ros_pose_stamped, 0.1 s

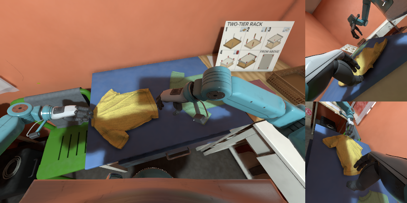R 394 -65 913, 0 0 -100, 50 87 0, 47, tips 15 16 124, 21 78 125, 4 78 125. L 407 323 815, 15 -48 -87, -25 83 -50, 21, tips 15 -28 124, 21 -65 125, 5 -64 125. Base. Head 0 55. Camera 155 0 1315, 57 0 -82, 0 -100 0
right_pose: {position: {x: 0.3936, y: -0.0650, z: 0.9130}, orientation: {x: 0.258, y: 0.966, z: -0.001, w: 0.000}}
right_gripper: {position: 0.0470}
right_thumb: {thumb_x: 0.0149, thumb_y: 0.0160, thumb_z: 0.1242}
right_index: {index_x: 0.0208, index_y: 0.0783, index_z: 0.1253}
right_middle: {middle_x: 0.0039, middle_y: 0.0777, middle_z: 0.1253}
left_pose: {position: {x: 0.4069, y: 0.3234, z: 0.8146}, orientation: {x: -0.142, y: 0.956, z: -0.256, w: 0.038}}
left_gripper: {position: 0.0211}
left_thumb: {thumb_x: 0.0151, thumb_y: -0.0284, thumb_z: 0.1242}
left_index: {index_x: 0.0211, index_y: -0.0647, index_z: 0.1253}
left_middle: {middle_x: 0.0045, middle_y: -0.0644, middle_z: 0.1251}
base: {forward: 0.0000, left: 0.0000, turn_left: 0.000}
head: {pan: -0.001, tilt: 0.959}

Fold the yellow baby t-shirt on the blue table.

right_pose: {position: {x: 0.3976, y: -0.0640, z: 0.9130}, orientation: {x: 0.267, y: 0.964, z: -0.001, w: 0.000}}
right_gripper: {position: 0.0411}
right_thumb: {thumb_x: 0.0149, thumb_y: 0.0200, thumb_z: 0.1242}
right_index: {index_x: 0.0208, index_y: 0.0743, index_z: 0.1253}
right_middle: {middle_x: 0.0039, middle_y: 0.0727, middle_z: 0.1253}
left_pose: {position: {x: 0.4059, y: 0.3316, z: 0.8295}, orientation: {x: -0.151, y: 0.956, z: -0.250, w: 0.037}}
left_gripper: {position: 0.0278}
left_thumb: {thumb_x: 0.0151, thumb_y: -0.0235, thumb_z: 0.1242}
left_index: {index_x: 0.0211, index_y: -0.0697, index_z: 0.1253}
left_middle: {middle_x: 0.0045, middle_y: -0.0694, middle_z: 0.1251}
head: {pan: -0.002, tilt: 0.958}
